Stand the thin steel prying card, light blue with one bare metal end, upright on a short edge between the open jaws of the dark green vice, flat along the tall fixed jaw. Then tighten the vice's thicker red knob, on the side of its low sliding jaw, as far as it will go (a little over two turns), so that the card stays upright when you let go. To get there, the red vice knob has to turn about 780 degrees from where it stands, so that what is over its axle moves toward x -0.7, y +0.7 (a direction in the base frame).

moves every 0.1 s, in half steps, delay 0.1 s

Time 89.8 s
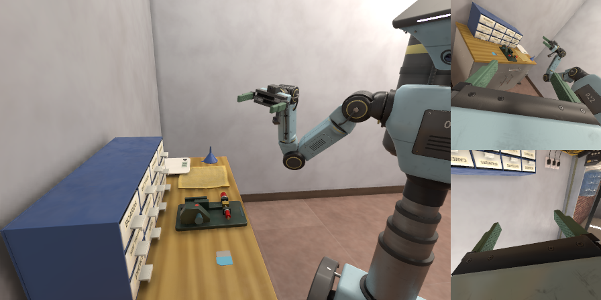C519 R526521416435508425575518436110e582586477 L615531297425507565558460571110e714560295

hold
R500496500 L500496500
R500486500e500486500 L500486500e500486500
R500474500e503474500 L500474500e500472500
R500462500e500462500 L500462500e500460500
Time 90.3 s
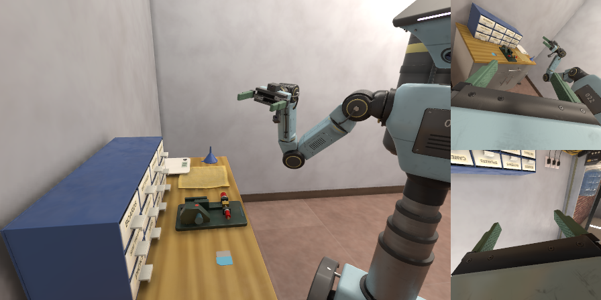C519 R526518416435507425575518436110e582583477 L615528297425507566558460571110e714557295

R500452500e493454502 L500452500e498456499
R500448500e490450503 L500448500e498454499
R500454500e496454502 L500454500e500456500
R500460500e501460498 L500460500e500460500
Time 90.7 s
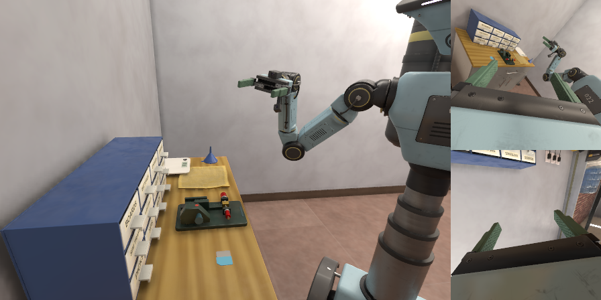C519 R526508416435508425575518436110e581573477 L615518297425507566558460571110e714547294

R500460500e501460498 L500460500e500460500
R500460500e500460500 L500460500e500460500
R500458500e500460500 L500460500e500460500
R500460500e503460500 L500460500e500458500
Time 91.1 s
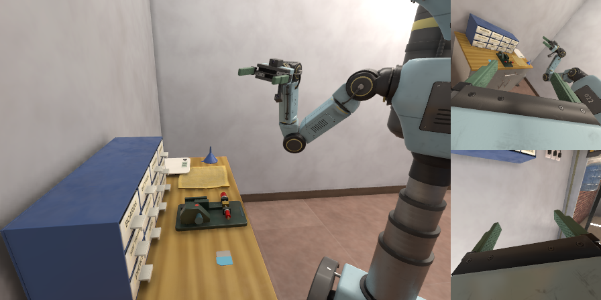C519 R526500416435508425575518436110e581567477 L615510297425507566558460571110e714541294

R500458500e502458501 L500458500e500458500
R500458500e500458500 L500458500e500458500
R500458500e500458500 L500458500e500458500
R500460500e501460498 L500460500e500458500
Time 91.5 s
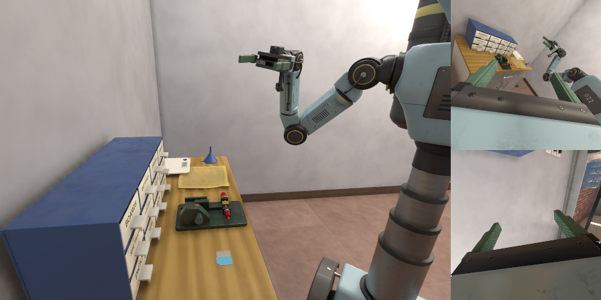C519 R526489416435508425575518436110e581555477 L615500297425507565558460571110e714529294

R500464500e507464498 L500464500e502462501
R500474500e514470496 L500474500e503466502
R500486500e510484497 L500486500
hold
